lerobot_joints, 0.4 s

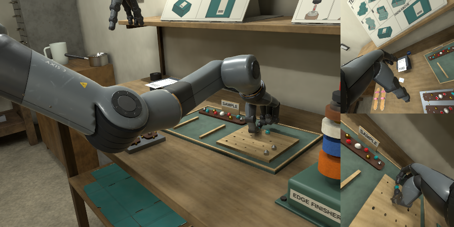R joints 29 44 -11 67 36 -57 15, 678 -492 19, 0 -1 -100, 98 -22 0, 5, tips 17 31 108, 25 61 109, 6 44 74, -13 40 67. L joints 103 30 -70 68 -109 82 -120, 619 -94 323, 0 0 -100, -100 0 0, 96, tips 17 13 122, 29 -106 123, 6 -107 125, -18 -107 121. Torso joints 650. Camera -114 -773 392, 75 56 -35, 57 -82 -8
{"right_j1.pos": 28.5, "right_j2.pos": 43.6, "right_j3.pos": -11.4, "right_j4.pos": 67.1, "right_j5.pos": 36.1, "right_j6.pos": -57.1, "right_j7.pos": 15.3, "right_grip.pos": 5, "right_thumb_x.pos": 17.2, "right_thumb_y.pos": 30.8, "right_thumb_z.pos": 107.9, "right_index_x.pos": 25.2, "right_index_y.pos": 61.2, "right_index_z.pos": 109.1, "right_middle_x.pos": 5.6, "right_middle_y.pos": 43.9, "right_middle_z.pos": 74.4, "right_ring_x.pos": -13.1, "right_ring_y.pos": 40.3, "right_ring_z.pos": 66.8, "left_j1.pos": 103.0, "left_j2.pos": 30.4, "left_j3.pos": -70.4, "left_j4.pos": 68.0, "left_j5.pos": -108.9, "left_j6.pos": 81.9, "left_j7.pos": -120.0, "left_grip.pos": 100, "left_thumb_x.pos": 16.8, "left_thumb_y.pos": 12.6, "left_thumb_z.pos": 122.0, "left_index_x.pos": 29.1, "left_index_y.pos": -106.0, "left_index_z.pos": 123.5, "left_middle_x.pos": 5.6, "left_middle_y.pos": -106.9, "left_middle_z.pos": 124.6, "left_ring_x.pos": -18.0, "left_ring_y.pos": -107.0, "left_ring_z.pos": 121.0, "t1.pos": 649.8}

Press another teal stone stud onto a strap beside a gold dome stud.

{"right_j1.pos": 28.5, "right_j2.pos": 43.4, "right_j3.pos": -11.5, "right_j4.pos": 66.7, "right_j5.pos": 36.0, "right_j6.pos": -56.7, "right_j7.pos": 15.2, "right_grip.pos": 0, "right_thumb_x.pos": 17.2, "right_thumb_y.pos": 32.7, "right_thumb_z.pos": 107.5, "right_index_x.pos": 25.1, "right_index_y.pos": 54.5, "right_index_z.pos": 109.0, "right_middle_x.pos": 5.6, "right_middle_y.pos": 43.9, "right_middle_z.pos": 74.5, "right_ring_x.pos": -13.3, "right_ring_y.pos": 40.4, "right_ring_z.pos": 66.0, "left_j1.pos": 103.0, "left_j2.pos": 30.4, "left_j3.pos": -70.4, "left_j4.pos": 67.9, "left_j5.pos": -108.9, "left_j6.pos": 81.9, "left_j7.pos": -120.0, "left_grip.pos": 100, "left_thumb_x.pos": 16.8, "left_thumb_y.pos": 12.6, "left_thumb_z.pos": 122.0, "left_index_x.pos": 29.1, "left_index_y.pos": -106.0, "left_index_z.pos": 123.5, "left_middle_x.pos": 5.6, "left_middle_y.pos": -106.9, "left_middle_z.pos": 124.6, "left_ring_x.pos": -18.0, "left_ring_y.pos": -107.0, "left_ring_z.pos": 121.0, "t1.pos": 649.8}
